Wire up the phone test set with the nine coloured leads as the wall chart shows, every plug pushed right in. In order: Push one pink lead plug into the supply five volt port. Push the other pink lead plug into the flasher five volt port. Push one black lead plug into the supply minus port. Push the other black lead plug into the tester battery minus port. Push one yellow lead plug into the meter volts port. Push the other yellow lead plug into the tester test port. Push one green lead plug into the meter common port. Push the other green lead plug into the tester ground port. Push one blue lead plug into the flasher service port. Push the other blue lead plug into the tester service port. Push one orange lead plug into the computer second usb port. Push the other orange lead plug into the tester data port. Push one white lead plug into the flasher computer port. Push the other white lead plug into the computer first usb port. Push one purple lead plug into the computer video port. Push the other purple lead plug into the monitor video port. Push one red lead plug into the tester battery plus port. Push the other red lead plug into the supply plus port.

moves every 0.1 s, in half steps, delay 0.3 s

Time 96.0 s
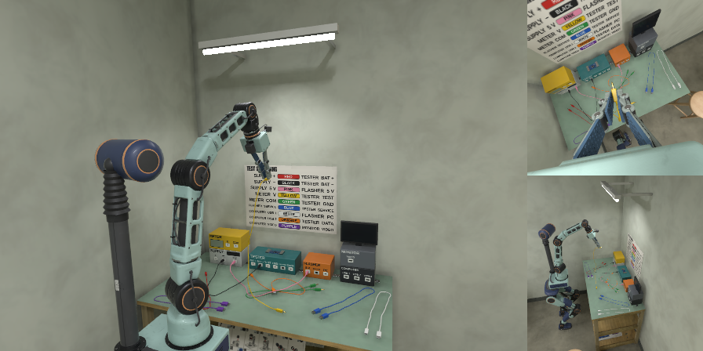C508 R500551583524590537585500447010e446535493

R418594551497478502500
R423594557501482502500
R425596563503484500500
R430594570504486499500
R435592576507490499500
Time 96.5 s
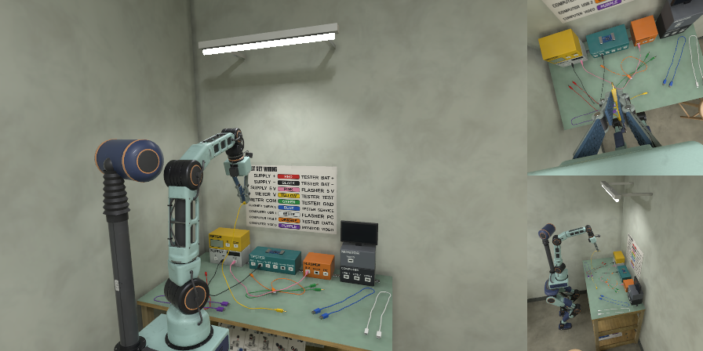C508 R477577594512595530594499466010e442534492

R439594581507492499500
R443592583507494499500e540516565
R448590586
R453590590506502501500
R454592594504504502500
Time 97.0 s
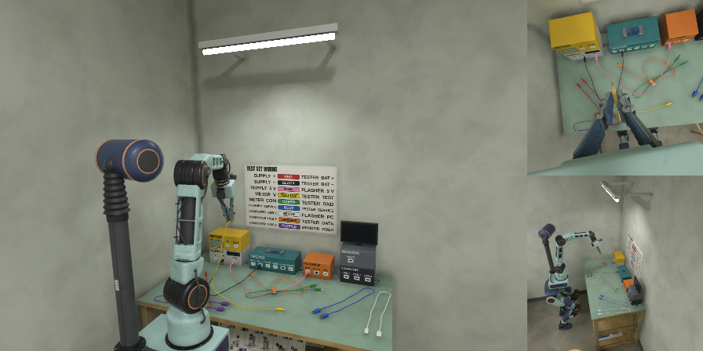C508 R458603613509594534597499477010e447536501

R460590595503506500500
R467590597503508500500
R473584595504512499500
R480582594504514499500
R487576591503514500500
